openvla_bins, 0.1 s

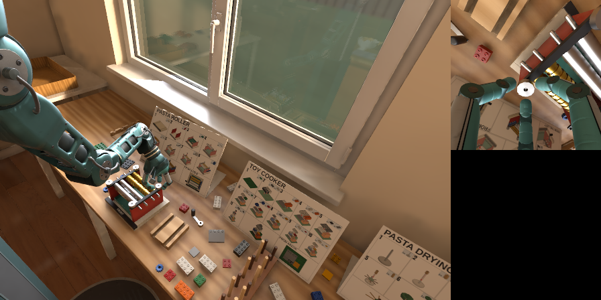R -275 141 1008, -11 75 65, -89 -36 27, 33, tips 0 -25 153, 22 12 152, -21 12 152. Base. Camera 918, 10 -76 -64

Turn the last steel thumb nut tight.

128 128 128 132 94 99 56 128 128 128 128 128 128 128 128 128 128 128 128
